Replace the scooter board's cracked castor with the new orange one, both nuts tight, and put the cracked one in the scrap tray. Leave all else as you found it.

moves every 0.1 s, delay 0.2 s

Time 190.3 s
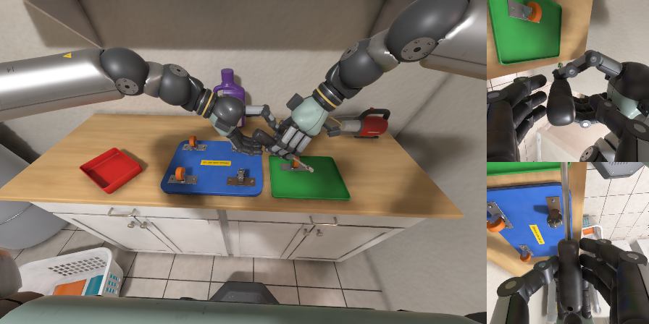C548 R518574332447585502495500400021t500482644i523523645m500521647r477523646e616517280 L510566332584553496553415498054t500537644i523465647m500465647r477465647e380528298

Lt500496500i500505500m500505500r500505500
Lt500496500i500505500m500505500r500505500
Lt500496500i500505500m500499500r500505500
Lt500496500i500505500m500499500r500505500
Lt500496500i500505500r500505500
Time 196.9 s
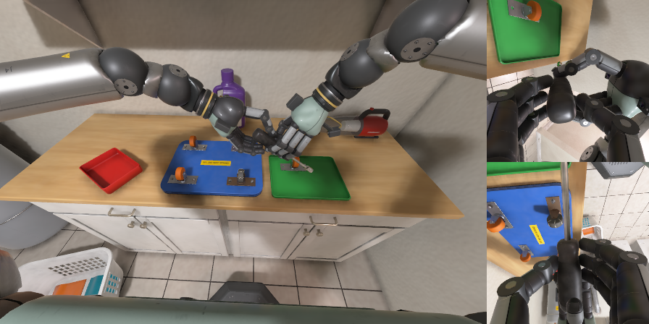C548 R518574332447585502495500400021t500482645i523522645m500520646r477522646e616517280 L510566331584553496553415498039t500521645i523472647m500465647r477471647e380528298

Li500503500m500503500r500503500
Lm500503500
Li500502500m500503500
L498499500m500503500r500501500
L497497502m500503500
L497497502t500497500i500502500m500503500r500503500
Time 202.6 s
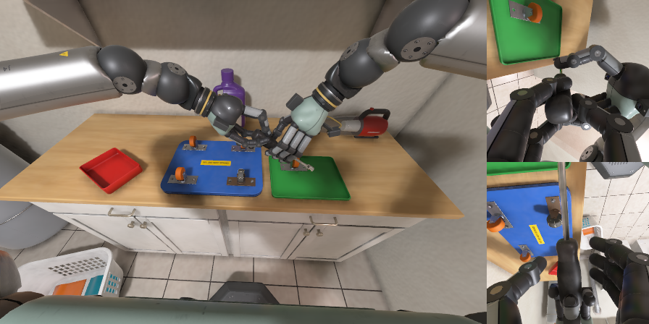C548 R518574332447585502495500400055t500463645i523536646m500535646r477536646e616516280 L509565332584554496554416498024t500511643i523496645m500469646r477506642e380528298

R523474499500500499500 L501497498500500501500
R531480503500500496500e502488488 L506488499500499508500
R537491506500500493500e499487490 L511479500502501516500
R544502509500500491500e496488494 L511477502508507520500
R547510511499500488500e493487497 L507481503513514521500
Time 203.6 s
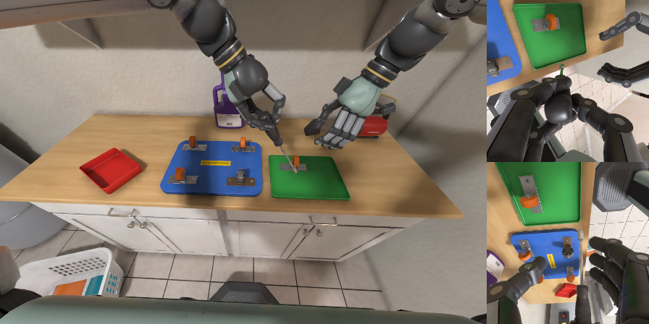C548 R552570338467594501495500400055t500463645i523536646m500535646r477536646e615506271 L512555334553585495579449466024t500511643i523495646m500469646r477507641e406499297

R500549500500500487500 L505500504507522520500
R497550499500501487500e484506524 L505503504505522520500
R497546499500501488500e482505524 L502505504504522519500
R497534499500500491500 L489506504503523512500
R497522498500500495500 L476506504501523504500
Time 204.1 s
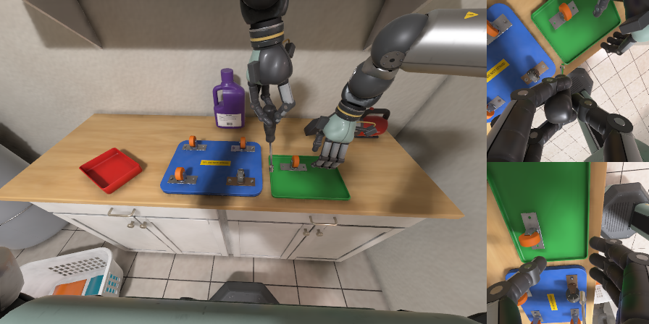C548 R556595339490600500495500400055t500463645i523536646m500535646r477536646e609508281 L514554337515599495569486429024t500511643i523495646m500469647r477507641e442482287

R496509499 L474505503500523501500
R497502499500500499500 L481503502500522500500
L492500500500513500500
hold
hold
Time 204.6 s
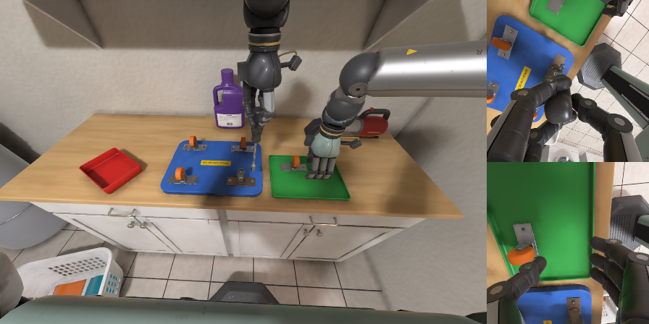C548 R556606339500600500494500400055t500463645i523536646m500535646r477536646e605510287 L506558340502600495534494406024t500511643i523495646m500469647r477507641e449479281

hold
hold
hold
L497499498m500522493r500501500
R498499499 L497499498
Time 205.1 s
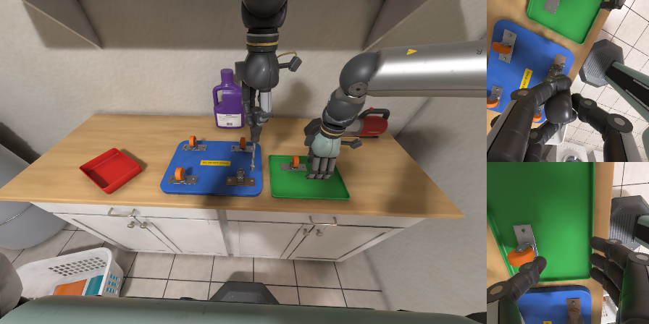C548 R556606339500600500494500400055t500463645i523536646m500535646r477536646e605510287 L505558340502600494530494405024t500511643i523495646m500469647r477507641e449479280

hold
hold
hold
Rt500498501i500503501m500502501r500502501
Rt500490503i500518502m500510502r500518502
Rt500480504i500539498m500523503r500539498
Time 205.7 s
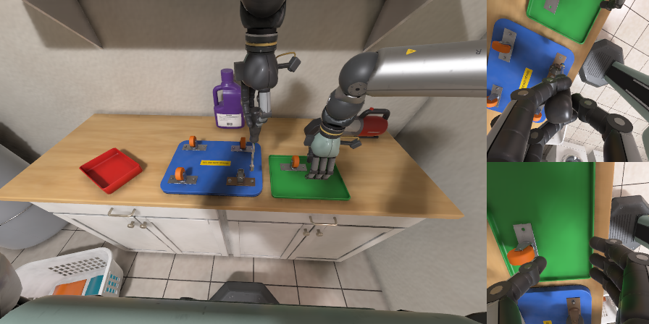C548 R555606339500600500494500400055t500463645i523536647m500536646r477536646e605510287 L505558340502600494530494405024t500511643i523495646m500469646r477507641e448478280

Rt500469501i500554488m500532500r500554488
Rt500473498m500526498r500542487
Rt500482497i500523488m500517497r500523488
Rt500490498i500513491r500513491
Rt500492498i500510492r500510492 Lt500485494i500503499
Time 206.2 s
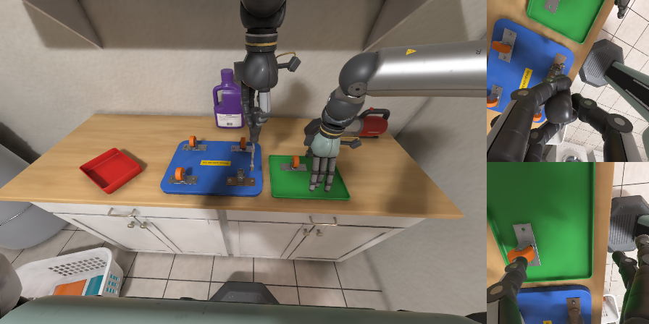C548 R555606339500600500494500400118t500433647i523591638m500569648r477591638e605510287 L505558340502600494530494405024t500511643i523495646m500469646r477507641e448478280

Rt500495499
Rt500502499m500497500 L499501499501500500500
Rt500507500m500493500 L500506499502500499500
Rt500510500m500491500 L501512498503500499500
Rt500510499m500490499 L501518498503500500500
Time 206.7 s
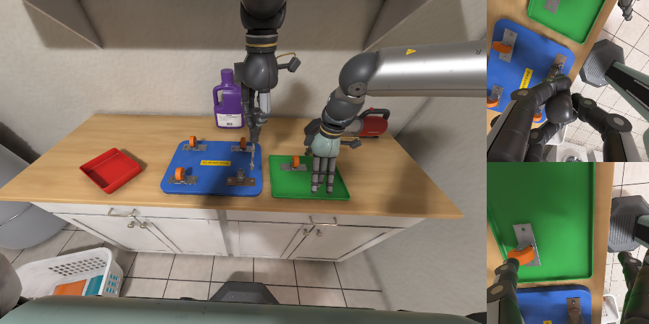C548 R555606339500600500494500400126t500427646i523600631m500572647r477602629e605510287 L505558340502600495530495405024t500511644i523495646m500469646r477507641e448478280

Rt500509499m500490499 L502523498
R499499499t500507499m500490499 L501525499501500500500
Rt500506500m500490500 L499522499
Rt500506500m500489501 L498516499
Rt500507500m500488499 L498510498
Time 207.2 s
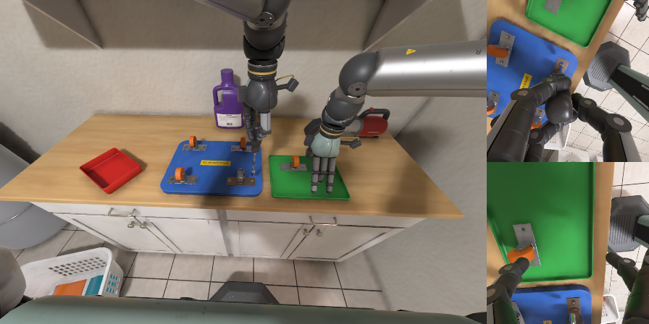C548 R555606339500600500494500400098t500440645i523600631m500556646r477603629e605510287 L506570340502600498530498405024t500511644i523495646m500469646r477507641e446481285

Rt500508500m500488494 L499503498
Rt500508500m500488489
Rt500508499m500490486 L499499499
Rt500509496m500490490
Rt500509493m500491495
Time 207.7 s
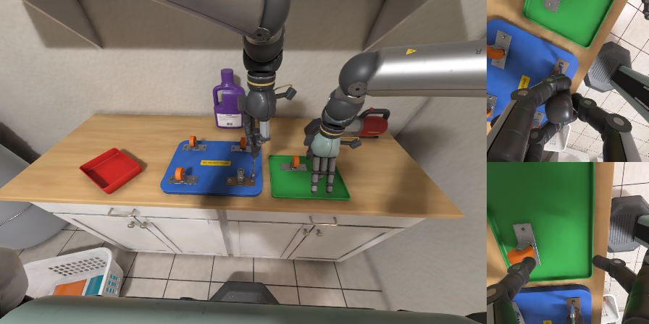C548 R555606339500600500494500400069t500449645i523600631m500536639r477603629e605510287 L506574340502600499530498405024t500511644i523495646m500469646r477507641e446482287

Rt500509490m500490498
Rt500509487m500490499
Rt500510490m500494500
Rt500509494m500495500
R500499499t500508498m500497500
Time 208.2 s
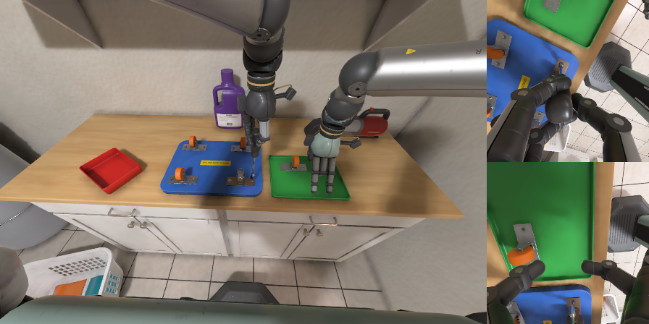C548 R555606339500600500494500400040t500464633i523600631m500522631r477603629e605510287 L506574340502600499530498405024t500511644i523495646m500469646r477507641e446482287

Rt500506500
Rt500506501
Rt500506500
Rt500505500
Rt500505500
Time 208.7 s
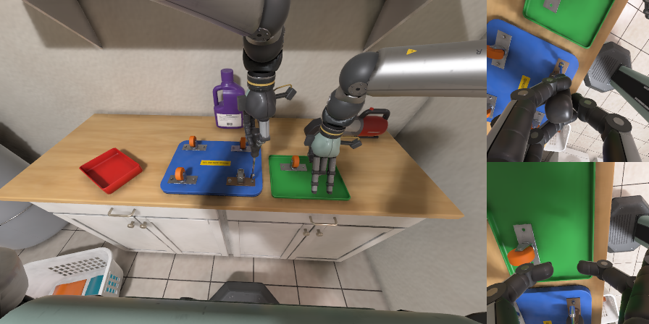C548 R556606339500600500494500400026t500475629i523600631m500518631r477603629e605510287 L506574340502600499530498405024t500511644i523495646m500469646r477507641e446482287

Rt500502499i500502498m500495498r500499500 L499500499
Rt500501500m500499500r500500499 L499503499499500499500
Rt500501499m500497499r500500499 L498504499498500499500
Rt500501500i500504496m500502501 L498502499
Ri500504496r500502498
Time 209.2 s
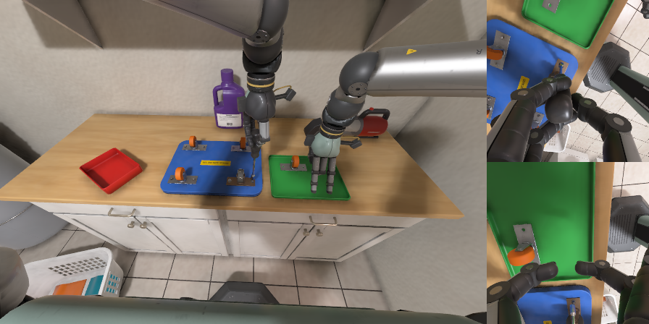C548 R556606339500600500494500400019t500479629i523600632m500516630r477599632e605510287 L506575340503600497530497405024t500511644i523495646m500469646r477507641e445483288

hold
R499499498r500502498
Rr500505496 L499499499i500503500m500523493r500501500
hold
hold
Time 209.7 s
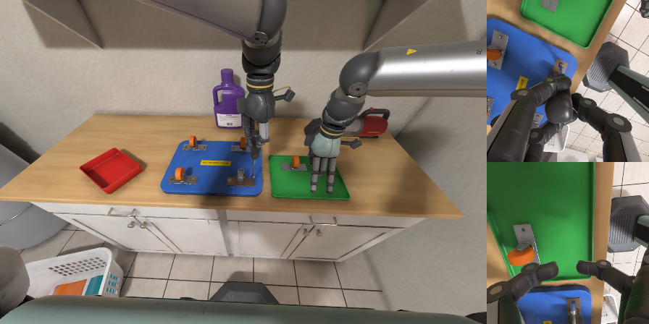C548 R556606339500600500494500400020t500480629i523600632m500518631r477597634e605510287 L506575340503600497530496405024t500511644i523495646m500469646r477507641e445483288

L499499499
Rr500502498
L499499499
hold
Rr500502498
L498500498500500499500
Rr500503497 L497501498500500498500
L497501498501500498500
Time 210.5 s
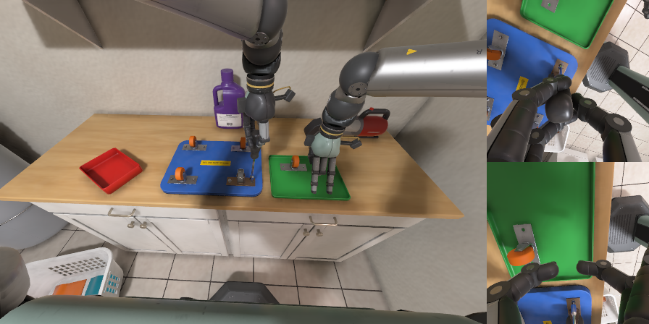C548 R556606339500600500494500400020t500480629i523600632m500518631r477601631e605510287 L506576340503600497530496405024t500511644i523495647m500469646r477508641e445483288

L498501498
hold
L499500499
L499502499
L499505499500499500500
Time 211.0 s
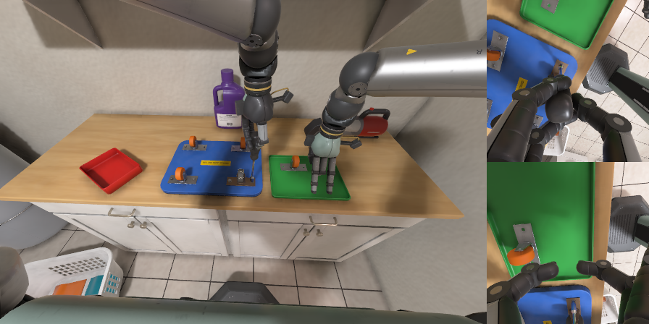C548 R556606339500600500494500400020t500480629i523600632m500518631r477601631e605510287 L506577340505600497530496405024t500511644i523495647m500469646r477508641e443484289

L499504499500493500500
L499504499499485500500
L500504500499478500500
L500504500500473500500
L501504500500471500500
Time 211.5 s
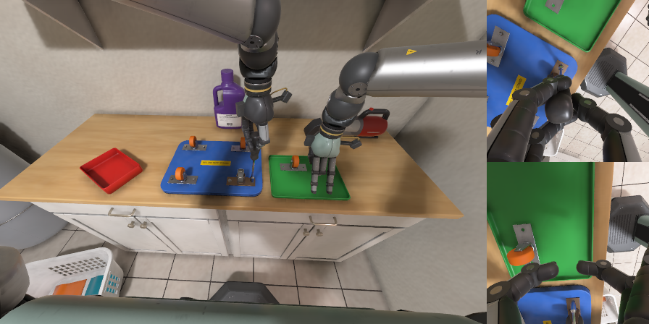C548 R556606340500600500494500400020t500480629i523600632m500518631r477601631e605511288 L506577340505600498540496409024t500511644i523495647m500469646r477508641e442484291

L500504500499472500500
L500504500499472500500
L500504500499472500500
L499504500500472500500
L499504501500471500500
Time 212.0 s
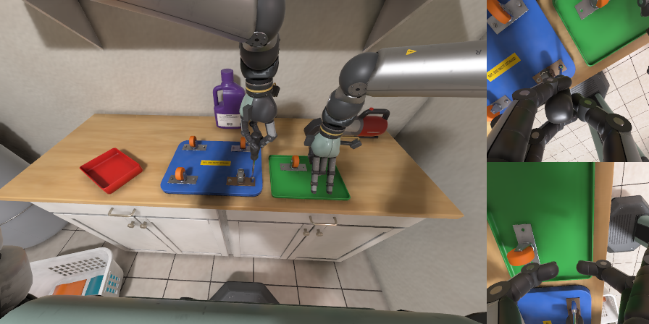C548 R556606340500600500494500400020t500480629i523600632m500518631r477601631e605511287 L507577341506600501580496440024t500511644i523495647m500469646r477508641e441487294

L499504501499472500500
L499504501499470500500
L499504502499460501500
L498504503499449500500
L497504503500443500500
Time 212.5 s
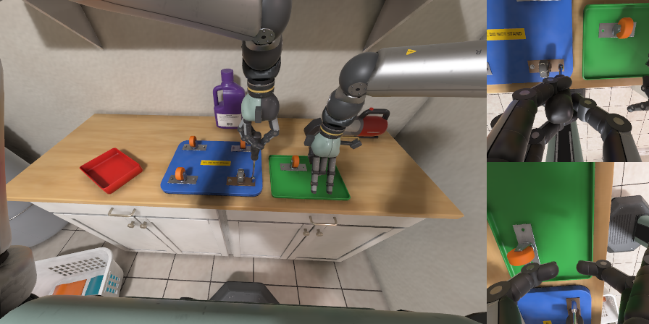C548 R556606340500600500494500400020t500480629i523600632m500518631r477601631e605511287 L507577342505600504599495489024t500511644i523496647m500469646r477508641e440490297

L496504503500441500500e508508507
L495504502499440500500e510504503
L494504501499441500500e511501500
L494504500499441500500e511499498
L494503500500443500500e509500499
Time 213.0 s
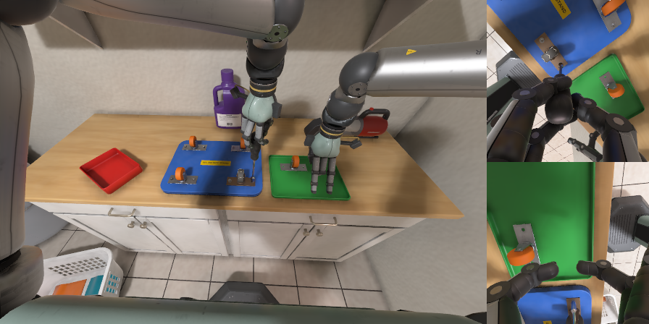C548 R556606339500600500494500400020t500480629i523600632m500518631r477601631e605510287 L507577344500600506561495579024t500511644i523496647m500470646r477508641e443494300

L495501500500463500500e506501501
L497500498500486500500
Li500498500m500524492
L499500498500499500500
L498500499500497500500
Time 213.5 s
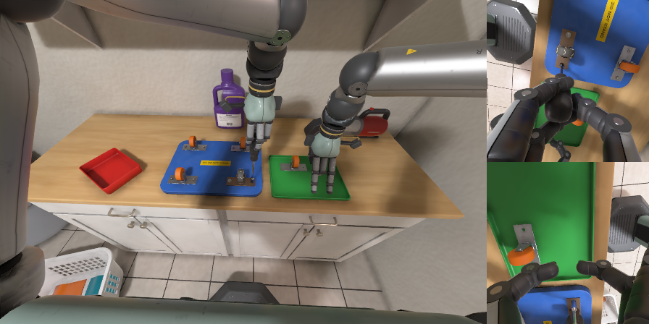C548 R556606339500600500494500400020t500480629i523600632m500518631r477601631e605510287 L505578345496600504490496599024t500510644i523498646m500469646r477508641e445493299

L494499500500480500500e502500500
L490499500500460500500e500501501
L491499498500450500500e500501501
L493499496500449500500e501499499
L495499495500447500500t500485493i500498502r500502499e500501501
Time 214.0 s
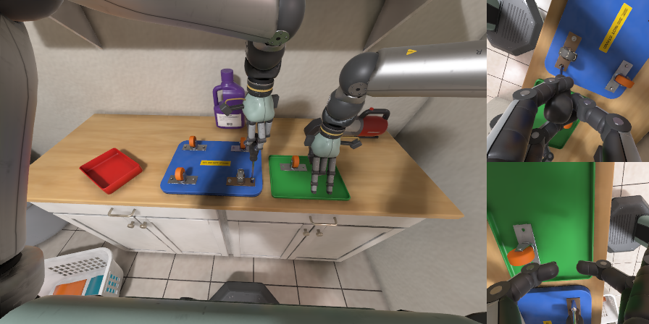C548 R556606339500600500494500400020t500480629i523600632m500518631r477601631e605510287 L503578345494600502461496592024t500510644i523498646m500469646r477508641e445493299

L496499494501447500500e498502502
L498499494501448500500i500501500r500499500e497502502
L499499493500448500500e497502502
L500499493500449500500e497502501
L500499494500449500500e496502502
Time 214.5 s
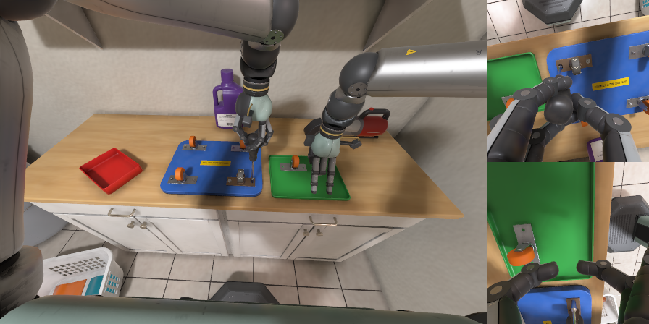C548 R556606339500600500494500400020t500480629i523600632m500518631r477601631e605510287 L501578343495600497402496521024t500510644i523496647m500469646r477510641e444493299

L501499494500450500500e494503504
L502499495500449500500e494504504
L503499496500449500500e494505504
L504499496500453500500e494508507
L502497497500474500500e497505505
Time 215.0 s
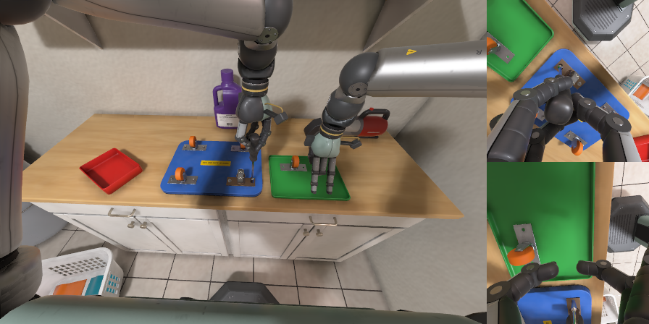C548 R556606339500600500494500400020t500480629i523600632m500518631r477601631e605510287 L502578340499600494427495432024t500510644i523497647m500469646r477509640e440494300

L499496498500497500500
L498494499500505500500
L498494499500505500500
L497496499500516500500
L496498500500531500500e508493492
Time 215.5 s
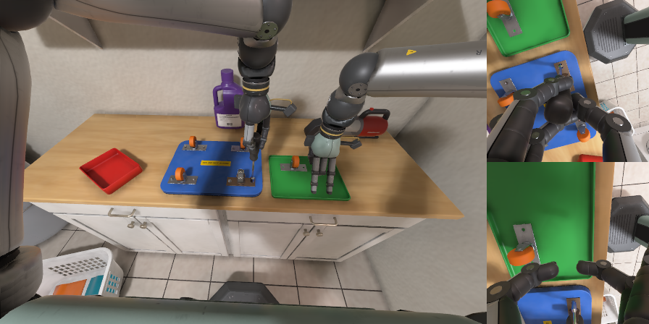C548 R556606339500600500494500400020t500480629i523600632m500518631r477601631e605511287 L503577339501600494458496410024t500510644i523497647m500469646r477509640e439495301

L495499502500543500500e510491490
L495499502500551500500
L496499503500554500500
L496499504500555500500
L497499505500555500500
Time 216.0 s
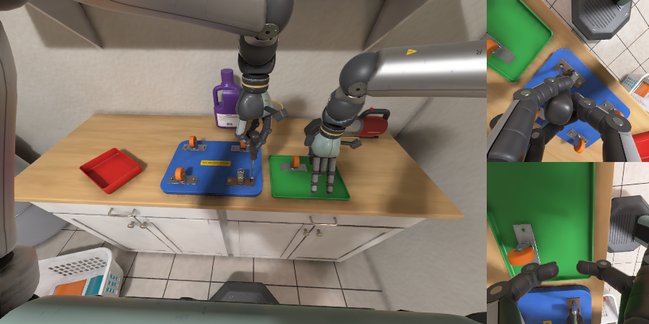C548 R556606339500600500494500400020t500480629i523600632m500518631r477601631e605510287 L502576340498600494413495450024t500510644i523497647m500469646r477509640e443490297

L498499505500555500500e513490486
L500499504500556500500e513491485
L501499504500555499500e509495491
L502499503500554499500e505499497
L503498503501554500500e503500499
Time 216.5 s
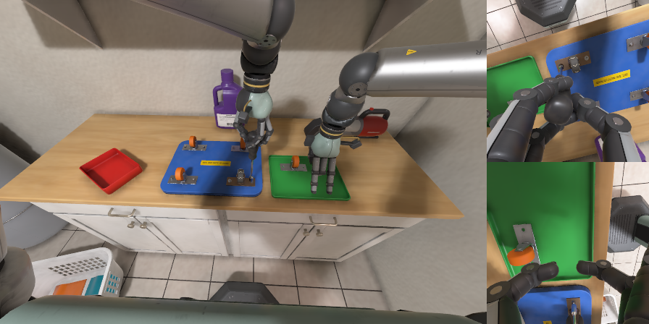C548 R556606339500600500494500400020t500480629i523600632m500518631r477601631e605510287 L501576343494600499413495550024t500510644i523497647m500469646r477509640e449485289

L504499502501555500500e502500500
L504499501500555500500e500501502
L504499499500555500500e498501502
L504499498500555500500e497501502
L504499497500554500500e497501502
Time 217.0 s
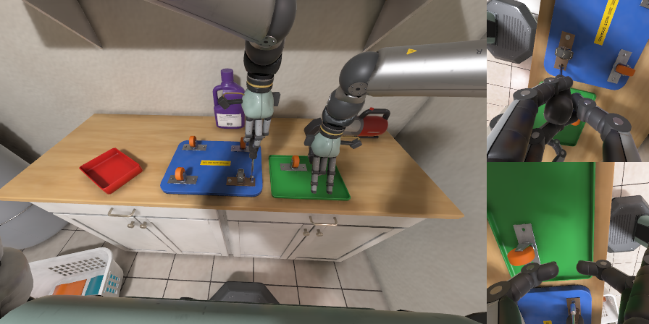C548 R556606339500600500494500400020t500480629i523600632m500518631r477601631e605510287 L503576346496600504497496600024t500510644i523497647m500469646r477509640e450484288

L504499496500554500500e496500501
L503499496500554500500t500484492r500499501e496500501
L502498495500554500500e496499500
L502499494500555499500e495500501
L501499493500554499500e494502503
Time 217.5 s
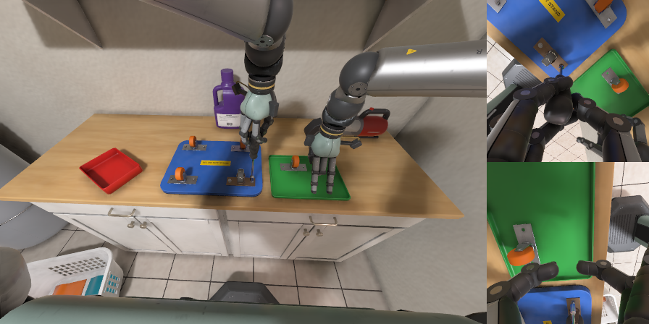C548 R556606339500600500494500400020t500480629i523600632m500518631r477601631e605510287 L506576345501600506584496554024t500510644i523497647m500469646r477509641e447483288

L499499493500554500500e496501501
L498499493500554500500e498500501
L497499493500554500500e498501502
L496499494500551500500e499501502
L496499496500535500500e500501502
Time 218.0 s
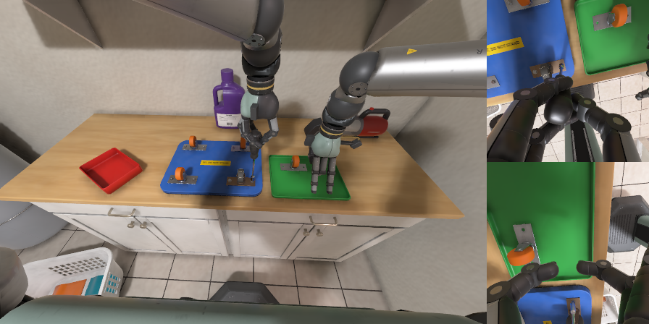C548 R556606339500600500494500400020t500480629i523600632m500518631r477601631e605510287 L507576342506600501589496455024t500510644i523497647m500469646r477509641e444483287

L498498498
L499498499500502500500
L499499499i500499500r500499501
hold
L498499499
